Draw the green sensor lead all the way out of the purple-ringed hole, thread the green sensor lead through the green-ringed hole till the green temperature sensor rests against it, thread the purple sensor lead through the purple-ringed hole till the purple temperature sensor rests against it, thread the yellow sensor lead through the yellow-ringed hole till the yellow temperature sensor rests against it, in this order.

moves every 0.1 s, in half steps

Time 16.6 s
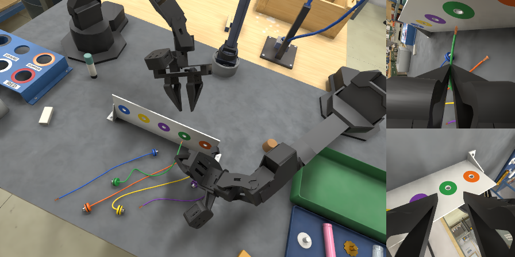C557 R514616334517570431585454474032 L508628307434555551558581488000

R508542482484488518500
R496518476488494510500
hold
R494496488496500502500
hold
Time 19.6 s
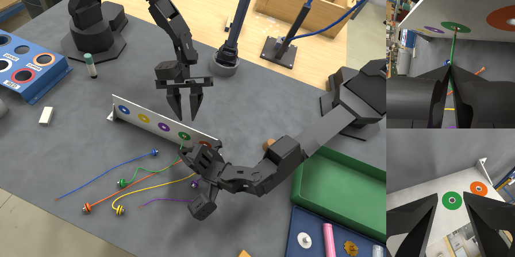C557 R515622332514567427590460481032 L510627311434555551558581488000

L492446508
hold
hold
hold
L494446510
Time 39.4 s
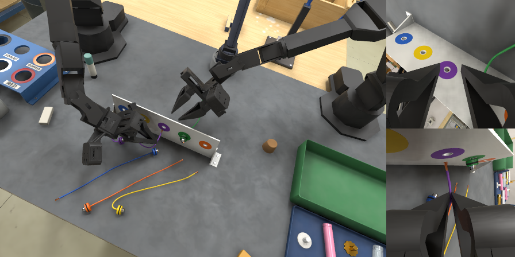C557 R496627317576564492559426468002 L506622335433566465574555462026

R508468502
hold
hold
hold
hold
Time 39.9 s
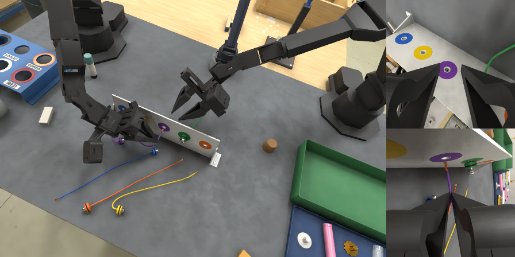C557 R496627317576564492559426468002 L506622335433566465574555462026

R506472500
R508472502
R510472506
R512472506
R512472506
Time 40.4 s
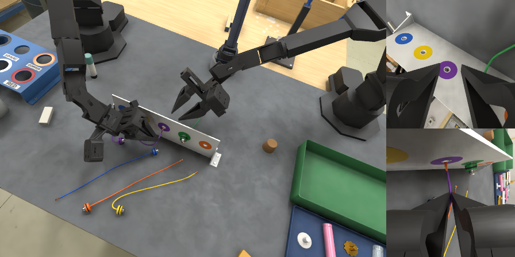C557 R496627318576564492559426468002 L506622335433566465574555462026

R510472504
R508472502
R506472500
hold
hold
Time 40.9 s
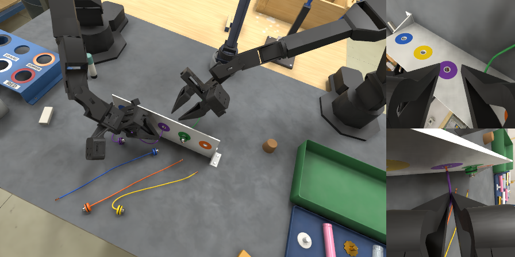C557 R497627319576564492559426468002 L506622335433566465574555462026

hold
hold
hold
R508474502
R510476510
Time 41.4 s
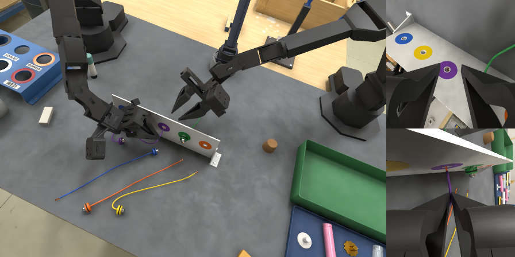C557 R497627319576564492559426467002 L506622335433566465574555462026

R512478514496496498500
R514480514500492498500
R514480514502490496500
R516480518504490496500
R516480514502490494500
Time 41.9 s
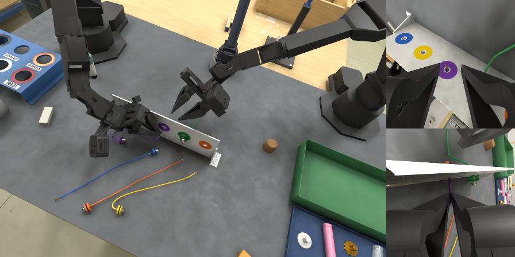C557 R498627323577564497560427468002 L506622335433566465574555462026

R514480510502492496500
hold
hold
hold
hold
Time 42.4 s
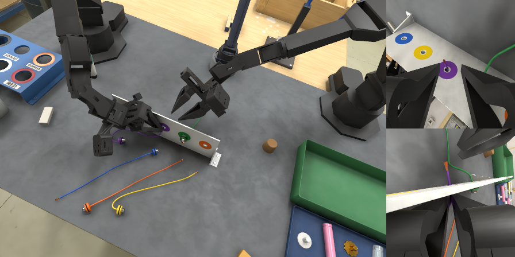C557 R499627325577564501560427467002 L506622335433566465574555462026

L484476490506492510492
L476478486512484514500
L464484480518478518500
L456488474520478518500
L458490472516484516500
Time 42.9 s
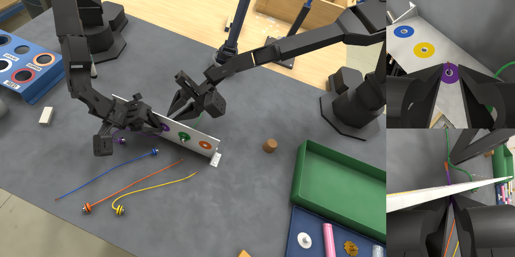C557 R499627325577564501560427468002 L502623334433565464574562475018

L464490474508490512500
L474484480
hold
hold
hold
L488472494500500506482
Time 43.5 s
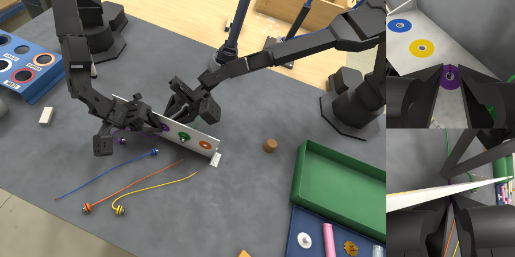C557 R499627325577564501560427468002 L499625331433565464574564478018

hold
hold
hold
hold
hold
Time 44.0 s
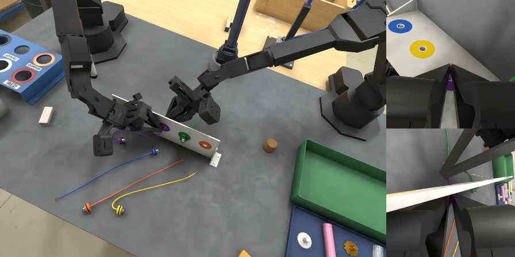C557 R499627325577564501560427468002 L499625332433565465574564479002

R508484492496500498516
hold
hold
hold
R500474490 L494466506
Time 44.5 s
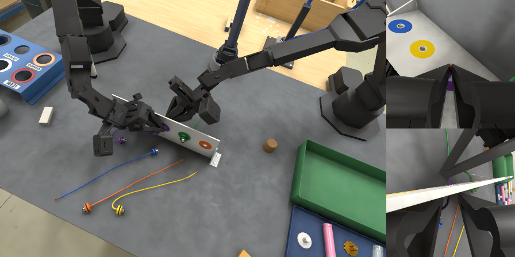C557 R499627325577564501560427467018 L499625332433565465574564479002

R488458486492500498500 L502456528498502508500
R480438472496506502500 L516446560502508504500
R480418452500514512500 L532432594506518496500
R498422432508524524500 L540408604514526490500
R524448418516532538500 L542392592522534484500
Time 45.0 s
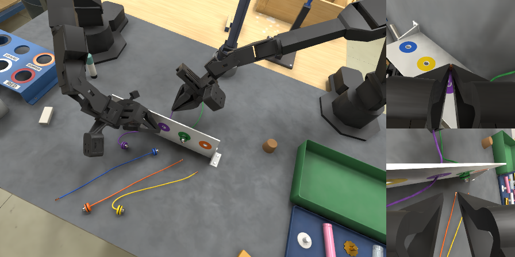C557 R496621320571570499563436456018 L505622343436571473576558473002

R554470414520538546500 L544380576532540482500
R576490412522542552500 L550370572542548480500
R582496410520548554500 L552358578550554480500
R578500408516554556500 L552348584552558486500
R564508418512556556500 L550348586550558492500
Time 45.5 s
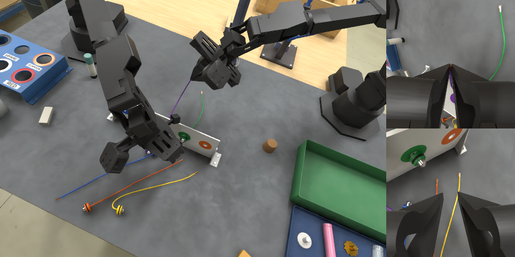C557 R509622303540592497558472423018 L516606359451586515576551459002

R546520436506552550500 L544358578542550500500
R528524456502544542500 L536378566532536504500
R514520472498532528500 L528404556518520506500
R506506482496520518500 L524442550
R504492486 L520490552504506510500
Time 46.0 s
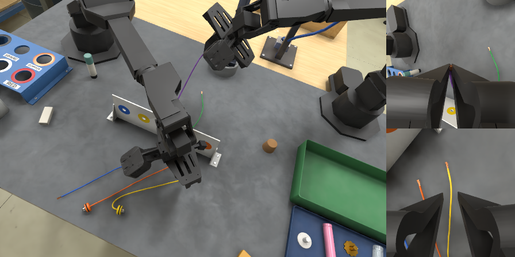C557 R513630297514599494541489410018 L523595370459583539570556454002

L522540558502506508500
L520584558502506506500
L518602550502504504500
L514608542
L510612530
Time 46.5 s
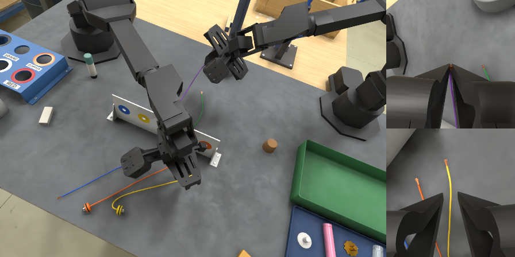C557 R513630297512599494541489409018 L527615378460582541568557453002

L506608522
L502592516
L500570512
L496544506
L488524496502500504500
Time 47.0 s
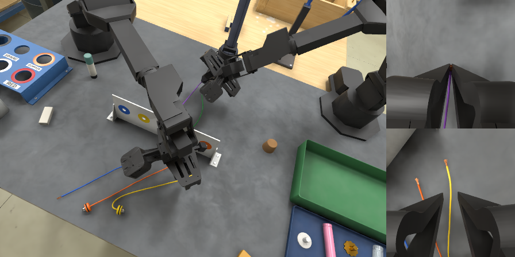C557 R513630297512599494541489409018 L528632380460582541568557453002

L482516488500498506500
L480514482
L480508482
L482498486
hold
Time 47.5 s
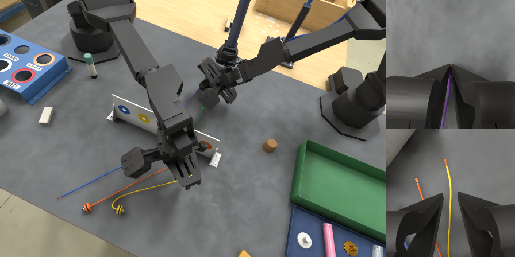C557 R513630297512599494541489409018 L527638378460582540568556453002

hold
hold
hold
L484480494500500506513
hold
hold
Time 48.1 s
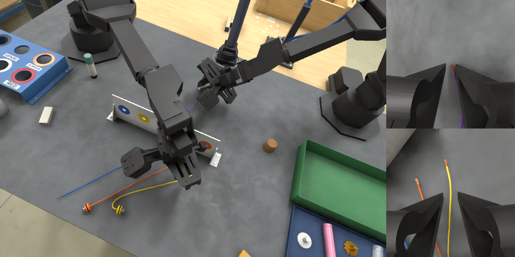C557 R513630297512599494541489409018 L526638378459582541568557454015

hold
R510486496 L492476492
R512506498496500496500 L498458490498498506500
R514524498 L504440486
R514540500 L512420486498496508500
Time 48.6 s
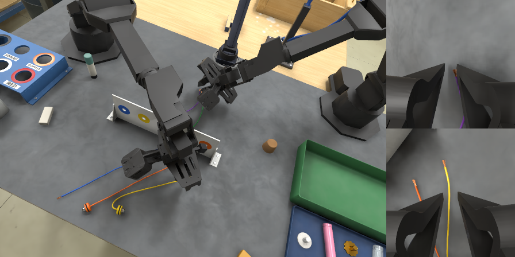C557 R513632296513599493540488409018 L527637377460582540568556453015

R514540498498498498500 L514410486
R512532496 L512420488
R510520496 L508436490
L502452492500498506500
hold
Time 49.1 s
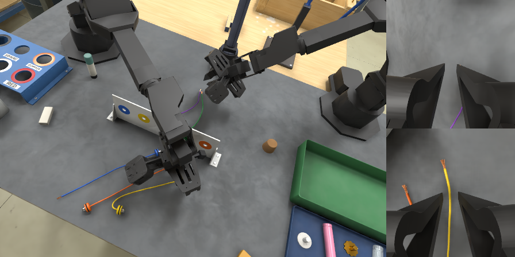C557 R514639296513599493540488409019 L530629376459582540568557454015

hold
hold
hold
R508506498498498498481
hold
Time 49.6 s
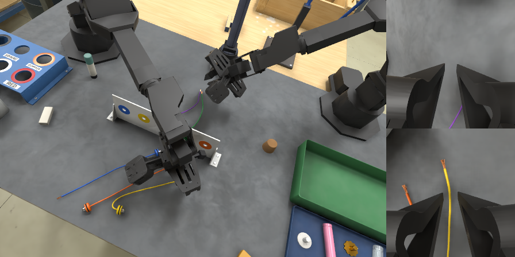C557 R514639296513599493540488409014 L531628376459582540568556454015

hold
hold
hold
hold
R508464492494500496500
R510426488490500494507
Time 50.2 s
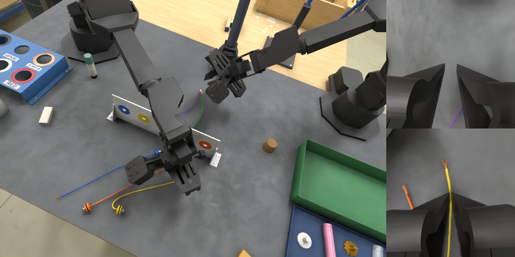C557 R514639296513599493541489409002 L531628376459582540568556454015

R510398490
R512376488 L492466494
R512372488
R512390490
R510414492
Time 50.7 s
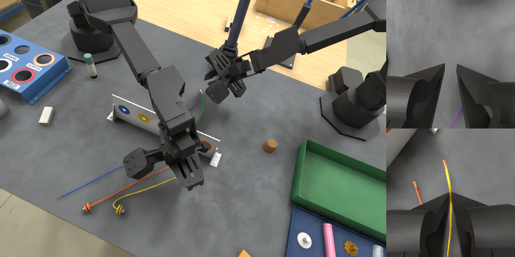C557 R514629296513599494541489409002 L531628376459582540568556454015

hold
hold
hold
hold
R500428484488498490500 L476468488494496510511
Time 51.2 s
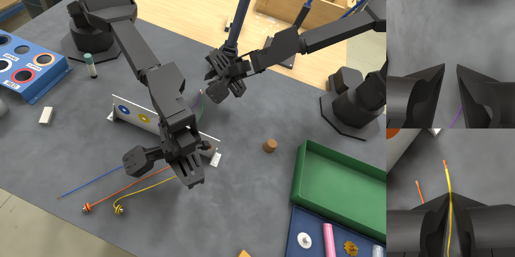C557 R514628297513599494541489409002 L531628376459582540568556454015

R486410478488494488500 L456470478488492512500
R462376468486488482500 L424462458476484520500
R436346456484486478500 L398456442466478524500
R418316446480484474500 L378450426458476530500
R412300446478482472500 L368442414454474534500
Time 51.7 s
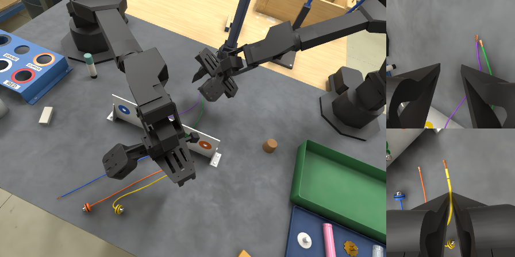C557 R507615293521597493548484414002 L519626367449583521570554454026

R412294450472480468500 L362438408452474538500
R414294460468478468500 L366438404452472540500
R416318484474478470500 L382446402454476538500
R416348512482476476500 L404458406460478536500
R424386542486478480500 L430470422468484528500
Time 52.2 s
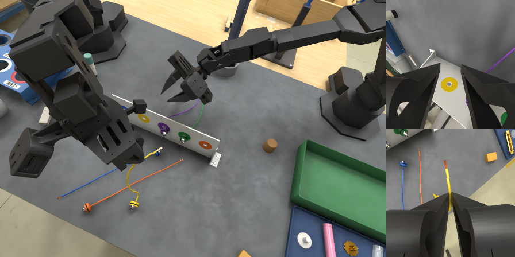C557 R490588286539591488555466424002 L496620348432572486568555452026

R430418566486480482500 L452476440476490522500
R432448592486482480500
R428466610484482480500 L482472478492498512500
R422476620480484478500 L486468488
R420488620480484478500
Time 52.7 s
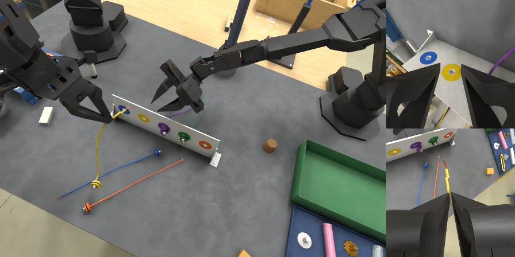C557 R475582302551585490562455435002 L492621341428566476567554449026

R436522600478484476500
R458562572478484476500
R488604538480484476500
R514628514482484476500
R538636496482484476500
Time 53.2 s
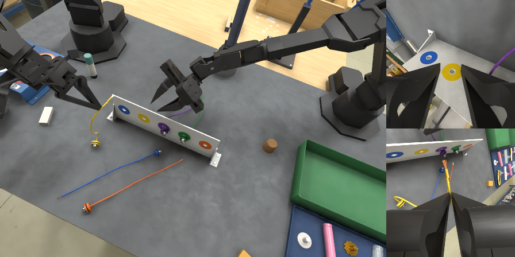C557 R467598316565575487562438451002 L492621341428566476567554449026

R554640488484486476500
R560626490484488480500
R560604498486490482500
R548564510488494488500
R534526516490498492500
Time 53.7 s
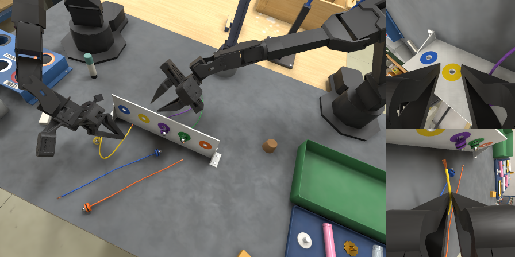C557 R477623315575565487558427464002 L492621341428566476567554449026

R520500512492500494500
hold
hold
hold
hold
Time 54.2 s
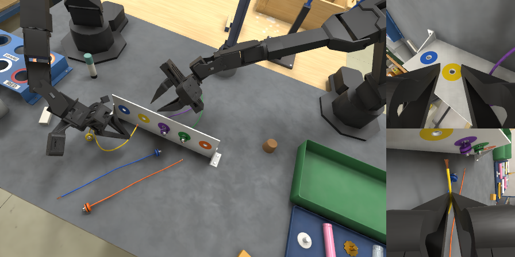C557 R479625317576564486556425465002 L492621341428566476567554449026

hold
hold
hold
hold
hold
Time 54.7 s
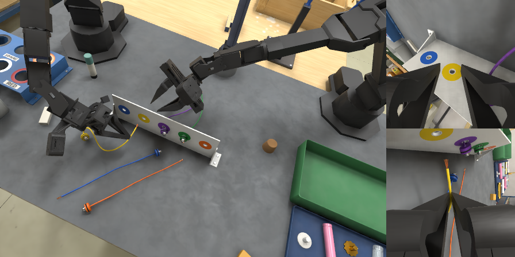C557 R479625317576563486556425465002 L492621341428565476567554449026

hold
hold
hold
hold
hold
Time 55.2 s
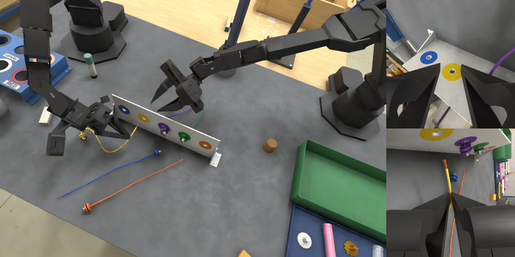C557 R479625317576563486556425465002 L491621341428565476567554449026

hold
hold
hold
hold
hold
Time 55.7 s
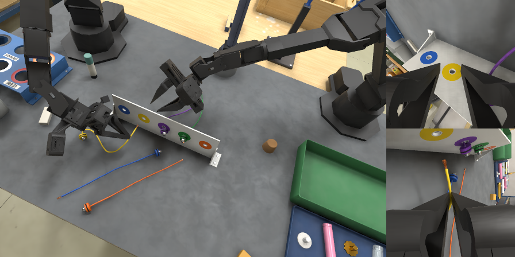C557 R479625317576563486556425465002 L491621341428565476567554449026

hold
R510484502492494502500
R514486508488490502500
R518488512488488504500
R518486512488488504500
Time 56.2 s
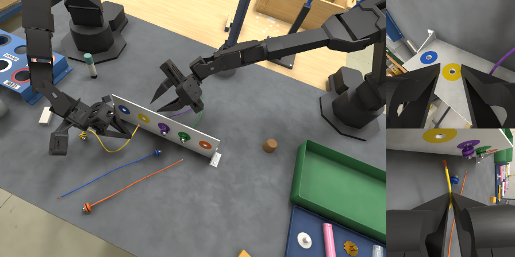C557 R480626318576564488558425468002 L491621341428565476567554449026

R516482510490492502500
R512478508
R510476506
R508476506
hold
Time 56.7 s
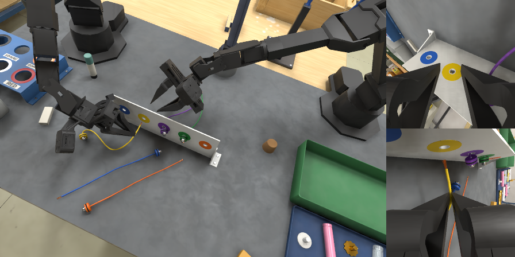C557 R482626321575565489560426471002 L491621341428565476567554449026

hold
hold
hold
R506476500
R506476502
R508474504494500498500
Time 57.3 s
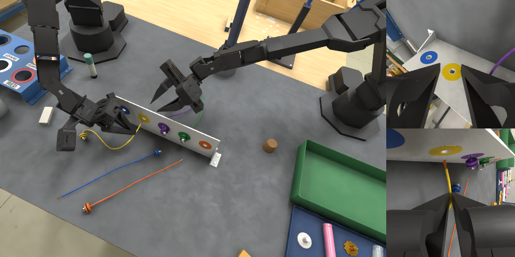C557 R482626322575565489560426471002 L491621341428565476567554449026

hold
R508474500
hold
R506476498
R506476498
hold
R508476500
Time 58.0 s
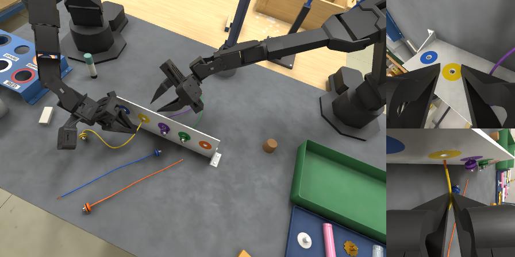C557 R482626322575565489560426471002 L491621341428565476567554449026

R508476502
R510476506
R510476508
R510476508
R508476506
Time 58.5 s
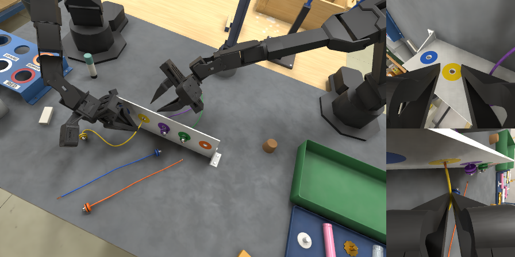C557 R483626324575565489560426471002 L491621341428565476567554449026

hold
R506478500
hold
hold
R508478504
R510478510
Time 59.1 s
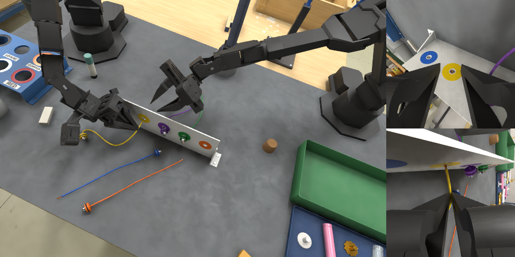C557 R483626325575565489560426470002 L491621341428565476567554449026

R512486518500496498500
R512492524504494496500
R512494524506492496500
R512494524506492496500
R512494522506492496500
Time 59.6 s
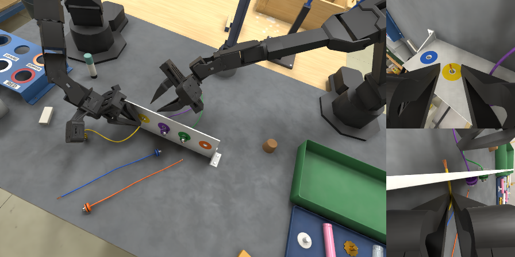C557 R484626329576564493560426470002 L491621341428565476567554449026

R510496520506492498500
R508496514504494498500
hold
hold
hold
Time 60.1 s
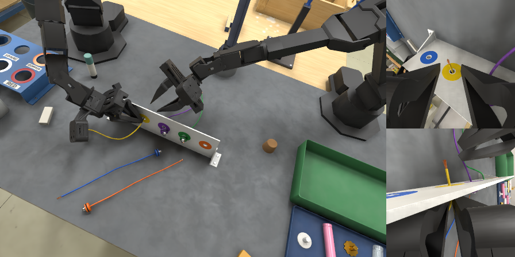C557 R485626331577564497561426470002 L491621341428565476567554449026

L486476490508492510492
L480480486516486512500
L470486478522480514500
L464488472524478514500
L462490472518484512500
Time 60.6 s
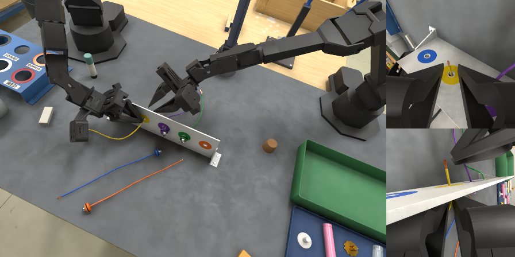C557 R485626331577564497561426470002 L489623340428566476569561461018

L466488476510490510500
L474482482
hold
hold
hold
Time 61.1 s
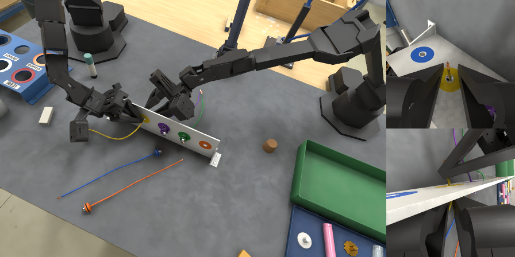C557 R485626331577564498561426470002 L486626338428566477569564467018

L490468492498500508482
hold
hold
hold
hold
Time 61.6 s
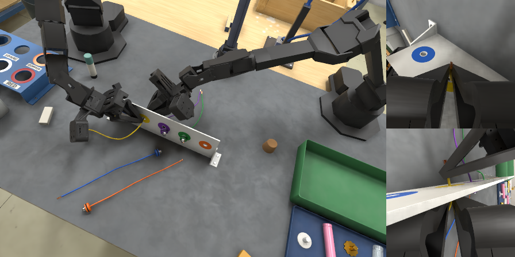C557 R485626331577564498561426470002 L485626338428565477569564466002

hold
R506492500500500498515
hold
hold
hold
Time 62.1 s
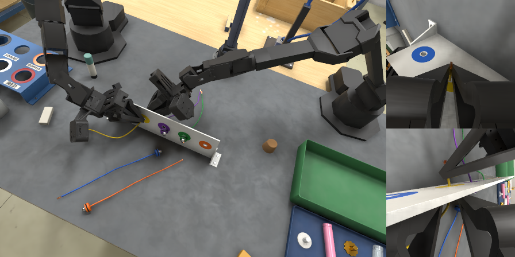C557 R485626331577564498561426470017 L485626338428565476569564466002

R498482496496500498500 L496462506
R486460486494502498500 L502450530500502508500
R464436486490506500500 L516440560502508506500
R440410490482514504500 L532422594506516500500
R426396504472526508500 L542396604512526490500
